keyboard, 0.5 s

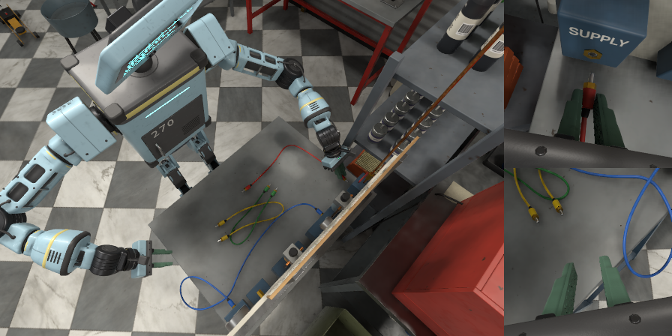R -326 972 120, 65 76 11, 16 1 -99, 29. L 353 1044 467, 42 80 -43, -72 0 -69, 15. Base. Camera 1096, -3 90 44, 100 3 0

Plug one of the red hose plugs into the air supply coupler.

L> d10 r14 s3 q1 x14
